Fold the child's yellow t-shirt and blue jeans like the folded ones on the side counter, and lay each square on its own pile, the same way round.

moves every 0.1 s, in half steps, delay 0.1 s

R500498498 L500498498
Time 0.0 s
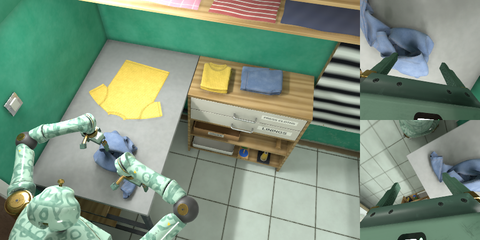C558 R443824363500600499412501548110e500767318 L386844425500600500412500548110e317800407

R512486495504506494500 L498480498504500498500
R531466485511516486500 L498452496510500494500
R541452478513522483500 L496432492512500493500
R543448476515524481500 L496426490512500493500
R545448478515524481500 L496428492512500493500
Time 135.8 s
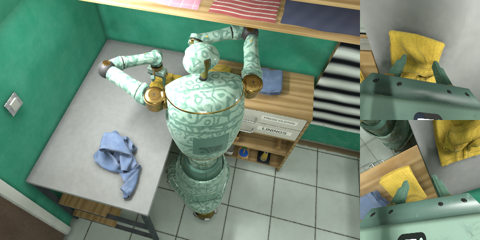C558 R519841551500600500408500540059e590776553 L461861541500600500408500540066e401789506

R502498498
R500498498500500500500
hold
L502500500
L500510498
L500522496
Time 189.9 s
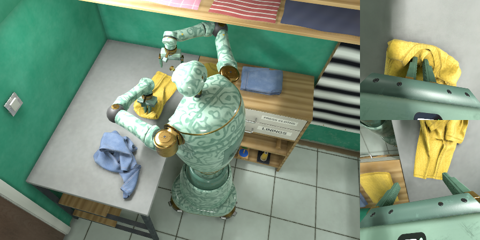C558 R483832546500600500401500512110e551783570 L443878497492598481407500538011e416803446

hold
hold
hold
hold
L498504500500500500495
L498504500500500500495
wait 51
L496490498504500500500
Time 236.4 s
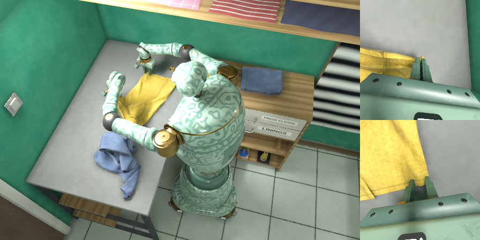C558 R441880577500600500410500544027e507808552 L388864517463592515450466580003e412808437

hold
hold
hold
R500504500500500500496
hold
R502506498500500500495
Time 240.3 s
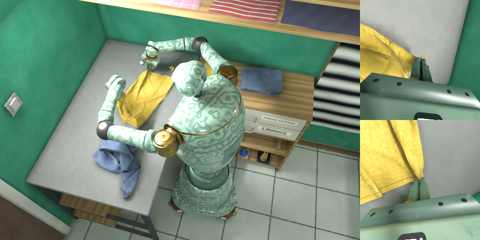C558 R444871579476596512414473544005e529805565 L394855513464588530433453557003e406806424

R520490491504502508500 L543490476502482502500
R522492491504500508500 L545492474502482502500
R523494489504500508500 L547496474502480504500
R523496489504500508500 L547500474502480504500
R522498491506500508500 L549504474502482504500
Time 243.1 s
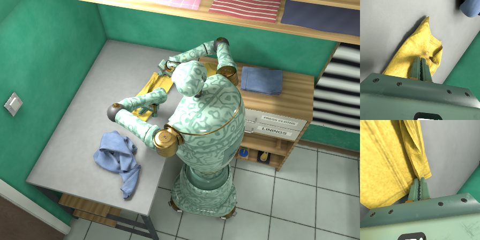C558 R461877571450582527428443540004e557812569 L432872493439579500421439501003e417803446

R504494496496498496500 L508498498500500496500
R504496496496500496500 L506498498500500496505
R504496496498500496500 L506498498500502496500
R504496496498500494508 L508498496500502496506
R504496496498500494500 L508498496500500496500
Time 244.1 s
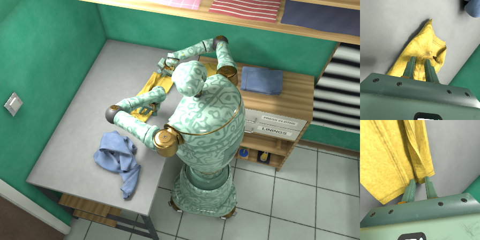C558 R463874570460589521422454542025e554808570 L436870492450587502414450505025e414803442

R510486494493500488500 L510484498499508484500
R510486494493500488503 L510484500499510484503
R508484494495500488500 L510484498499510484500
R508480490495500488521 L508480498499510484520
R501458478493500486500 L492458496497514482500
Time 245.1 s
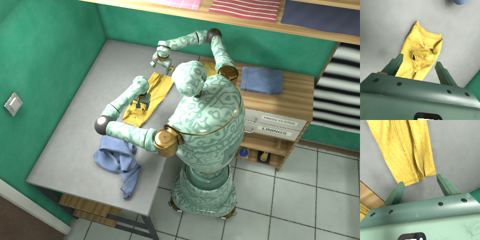C558 R464851559486599507413484547090e541792569 L432848490485599506407484532089e404796423

R490420455489500481500 L468422491495522478500
R490426457491498484500 L470428491495520480500
R495454474494498490500 L480456493497514488500
R498484492498500496500 L494486498
hold
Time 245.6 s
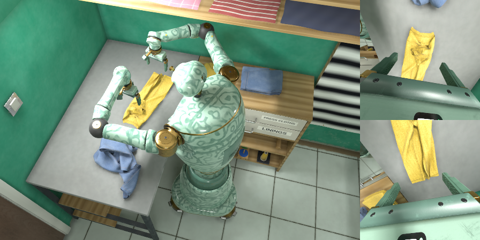C558 R461834549500600500412500547110e532782566 L425832487502600504413500549110e403790418

hold
hold
B503501500
B508503499
B512504498
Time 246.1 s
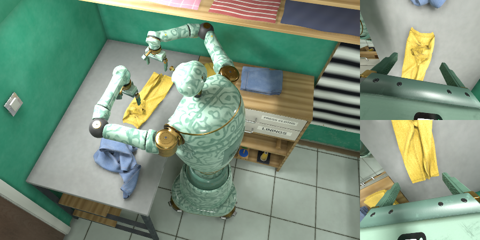C558 R461834550499600500412500547110e530782566 L424832488502600504412500548110e402790419

B515505497
B517506497
B517506497
B514505498
B510503499
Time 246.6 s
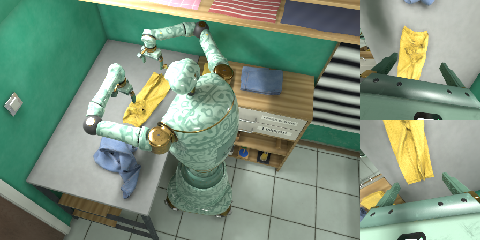C558 R453834554500600500413500548110e523782570 L416832492502600503413500549110e393790423

hold
hold
hold
hold
hold
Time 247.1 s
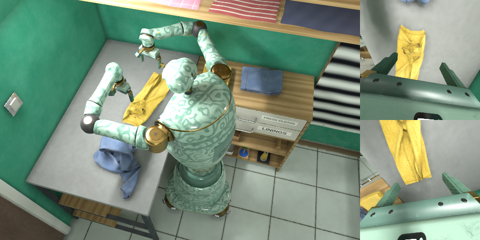C558 R452834555500600500413500548110e523782570 L415832493502600504413500549110e392790424

hold
hold
R502500500 L508508500500514500495
R504500500 L514520501500528500489
R506502502 L518524501500534502500
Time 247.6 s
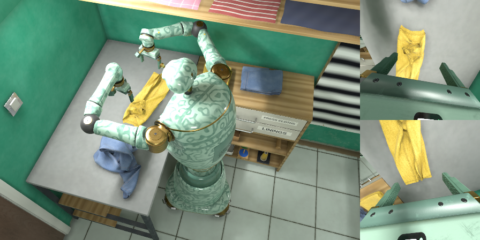C558 R452835555500600500413500548110e523782570 L416833493502600503417500555099e392792424

R506500502 L518522501500534502495
R506500500 L518522501500534500500
R504500500 L518522501500534500495
R504502502 L518522501500534502500
L518522501500534502494
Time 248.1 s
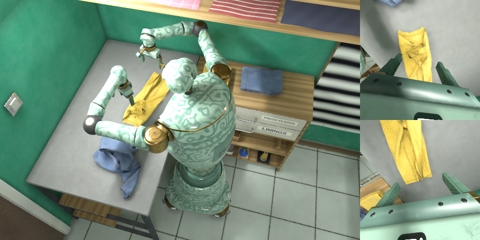C558 R453835555500600500413500548110e524782571 L420840494502600502439500579089e393799427

R506500502 L518522501500534500500
R506500502 L516524499500534500495
L516522499502534502500e506532506
R504500500 L518522501502534502495e508536508
R506502500 L518524501500534500500
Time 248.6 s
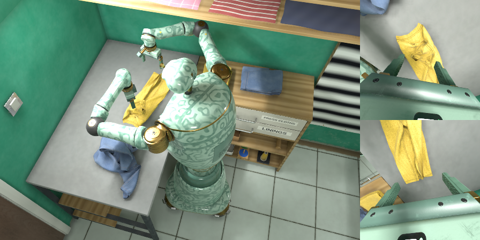C558 R454835556500600500413500548110e525783571 L425846494501600502468499595073e395807429

R506502502 L518522501500532500494
R506500502 L518522501500532502500
R504500500500498500500 L518522501500534502495
R504500500 L518522501500534500500
R504502502 L516522501500534500495
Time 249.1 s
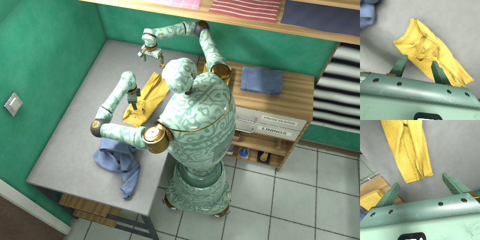C558 R455836557500600500412500548110e526783571 L429853495501600501499499600062e397814432

R506500502 L516524501500534502500
R506500502 L518522501500534502494e514534509
R506500500 L518522501500532502500
R504502500 L518522501500534500495
R504500502 L516522501500534500500
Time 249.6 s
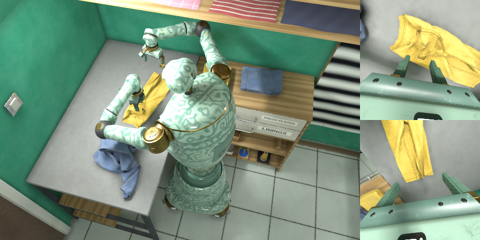C558 R457837557500600500412500548110e528783572 L434859495500600500531500595046e401823434

R504500502 L514522501500530502500
R504500500 L510514500502518502500
L506504500502506500500
hold
hold
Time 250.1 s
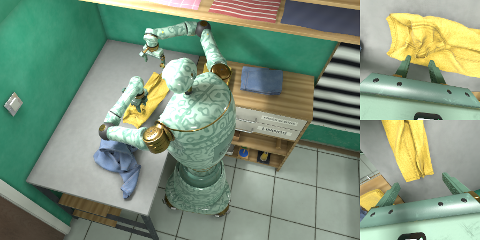C558 R457837558500600500412500548110e528784572 L436863495500600500548500588046e402826434

L498512502
L496526504
L496532506
L496532506500500500503
L496532506e518532495
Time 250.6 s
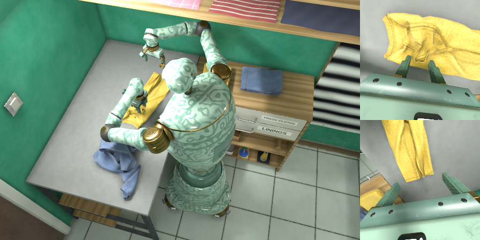C558 R457837558500600500412500548110e528784572 L436869496500600500548500588046e405832433

L496530506e518532495
L498518502500500500500
L500506500
hold
hold
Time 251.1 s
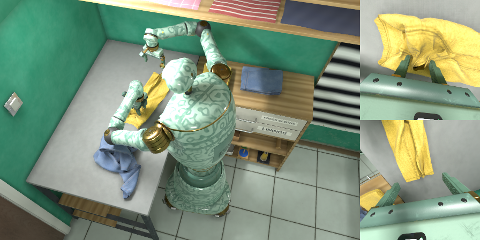C558 R457837558500600500412500548110e528784572 L435874497500600500548500588049e407836433

hold
hold
L500500500500500500471
hold
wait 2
L502498498500500500490
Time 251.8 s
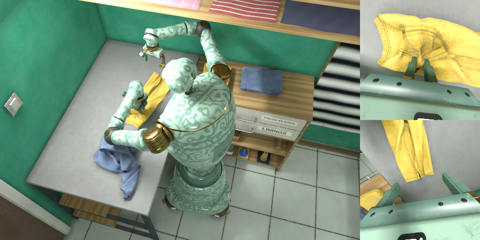C558 R457837558500600500412500548110e528784572 L435874497500600500548500588020e407836433

L500498498500500500490
L500498500500500500495
L500498500500500500495
hold
hold
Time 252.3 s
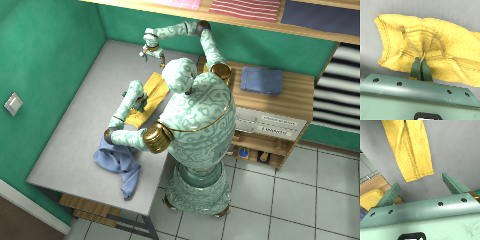C558 R457837558500600500412500548110e528784572 L435874497500600500548500588005e407836433

hold
L502500498500500500490
hold
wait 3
L498480502502500502500
L494460504504500506500
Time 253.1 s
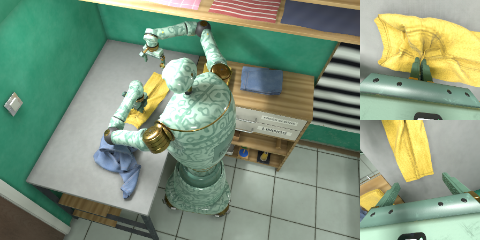C558 R457837558500600500412500548110e528784572 L435873497500600500548500588004e407835433

L492452504504500506500
L492456504504500506500
L482460509
L469466513502500504500
L463468516502500504500e496482506
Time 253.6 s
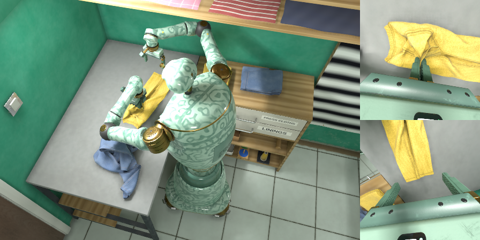C558 R457837558500600500412500548110e528784572 L431862499495600503548500588004e402825435

L463468516502500504500
L465468516502500504500
L465468516502500504500
L465468516
L465470518502500504500
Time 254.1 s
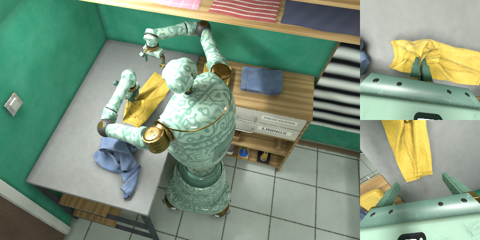C558 R457837558500600500412500548110e528783572 L421854504492600504548500588004e401819437

L463484518504500504500
L461496520504500504500
L461504520
L461504522502500504500e511516513
L461502522504500504500e513518513
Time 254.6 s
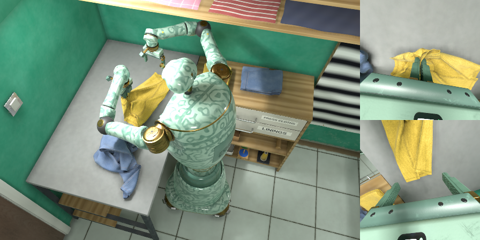C558 R457837558500600500412500548110e528783572 L410851509490599506548500588004e403820440

L461504522504500504500e513514513
L459504520502500506500e511510513
L461504520502500504500e513510515
L461504522504500504500
L463504522504500504500
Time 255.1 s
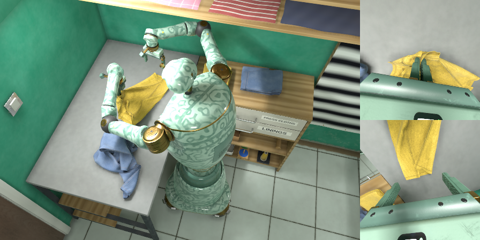C558 R457837558500600500412500548110e528783572 L399853515487599507548500588004e406823444

L465510518504500504500
L469518519504500504500
L471524517502500506500
L471524517502500506500
L471524517504500504500
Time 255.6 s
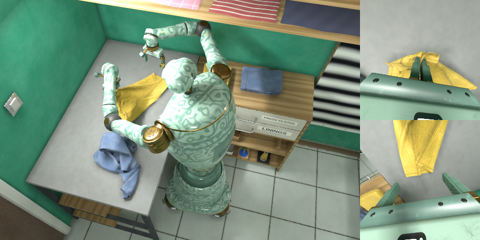C558 R457837558500600500412500548110e528783572 L390858520483598509548501588004e410824447

L471524517504500504500
L471522517504500504500
L471522517504500504500
L471522517504500504500
L471524517502500504500
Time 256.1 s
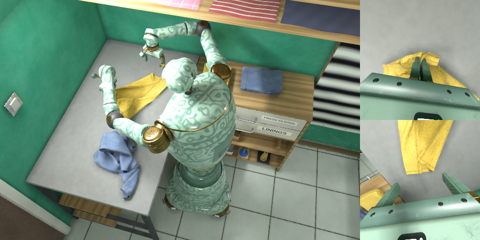C558 R457837558500600500412500548110e528783572 L382865525480597511548500588004e412824451

L475528517502500504500
L477532515504500504500
L479534515504500506500
L479532513504500506500
L488518507
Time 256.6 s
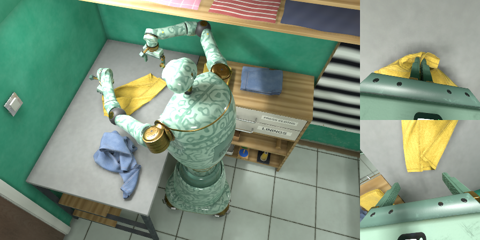C558 R457837558500600500412500548110e528783572 L375874530476596513548500588004e415822456

hold
hold
L502500500
hold
hold
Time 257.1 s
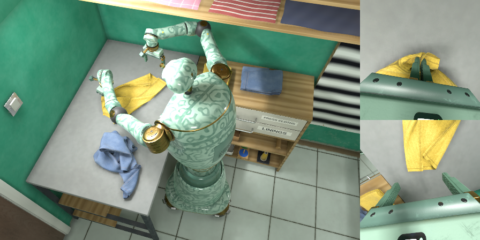C558 R457837558500600500412500548110e528783572 L374875530476596513548500588004e415822456

hold
R481526487504512504473
R461552474508524508460
R455562470510530508460
R455562470510530510460
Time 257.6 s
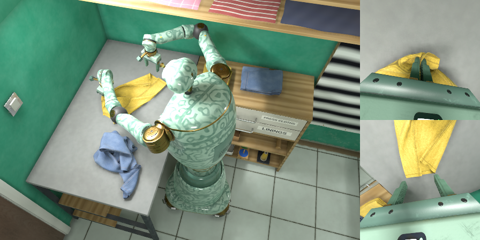C558 R450846554496600505420494560059e522789571 L374875530476596513548500588004e415822456

R455562470510528510469
R455562470510528510469
R455562470509530512500
R459558472509528512500
R475546483508520508500
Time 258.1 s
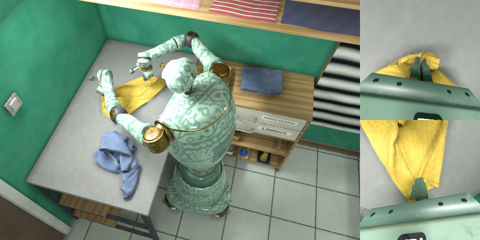C558 R439863546489598516440481578000e510800566 L374875530476596513548500588004e415822456

R490534492504512504500
R498528498504508502500
R500528500504506502500
R500530498504506502500
R498528498502506502500
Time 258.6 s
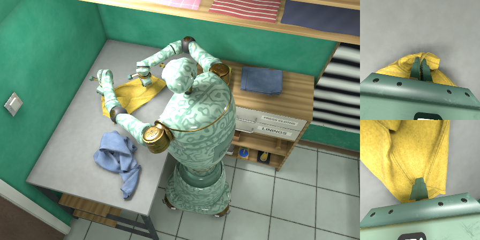C558 R437872545488597521448476582000e508805564 L374875530476596513548500588004e415822456

R498528498502506502500
R498526500504506502500
R493516512504504502500
R489504524504502502500
R487500529506500504500
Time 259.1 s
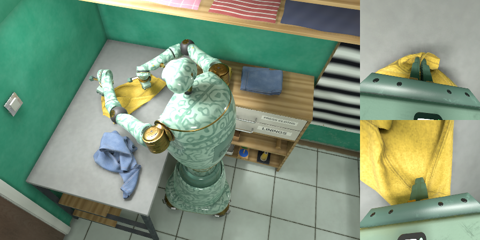C558 R435877547487596524452473583000e507808563 L374875530476596513548500588004e415822456

R487498531506500504500
R487498531506500504500
R485498531506500504500
R485500529506500502500
R485500529506500502500
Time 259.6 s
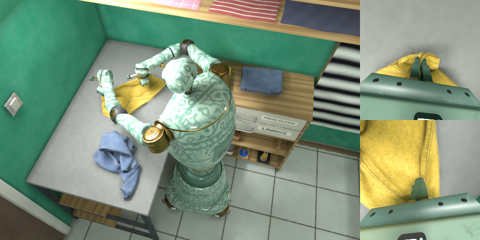C558 R431878556484594529453467582000e506808563 L374875530476596513548500588004e415822456

R485498529506500504500
R487498529
R487498529504500502500
R487498529506500504500
R485498529506500504500
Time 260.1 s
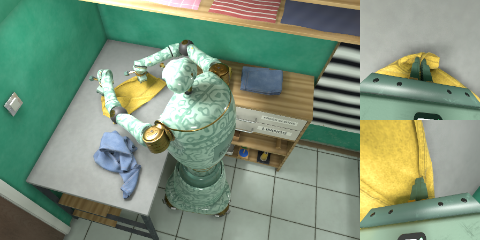C558 R427878564482593533454462580000e505809562 L374875530476596513548500588004e415822456

R487500529506500502500
R487500529506500502500
R489500528504500502500
R489498526504500502500
R489498526504500504500
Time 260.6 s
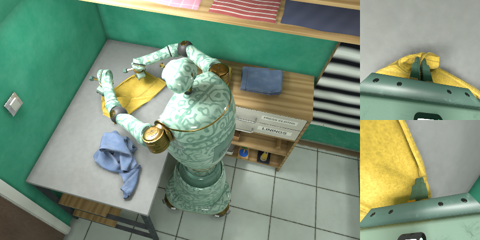C558 R423878572480591537454458578000e504809561 L374875530476596513548500588004e415822456

R489500526504500504500
R489500526504500502500
R489500526504500502500
R489500526504500502500
R491500526504500502500
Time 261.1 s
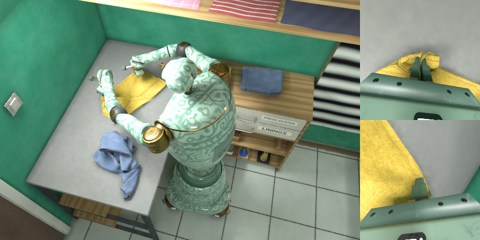C558 R420878579478589540455454577000e502810560 L374875530476596513548500588004e415822456

R491498526504500502500
R489498526504500502500
R489500526504500502500
R489500526504500502500
R489494524504500502500
